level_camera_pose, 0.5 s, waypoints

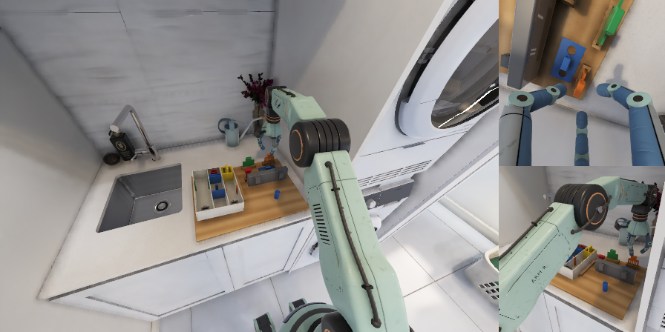R 100 496 645, -1 100 -1, -18 0 98, 48, tips 0 -32 146, 28 16 147, -28 16 146. Base. Head -18 43. Camera 609, 0 69 73, 100 0 0
R525624411499600499482500598048t500500500i500500500m500500500 B500500500 E500500

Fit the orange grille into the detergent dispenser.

R525625411501600502479498598044t500504500i496497500m504498500
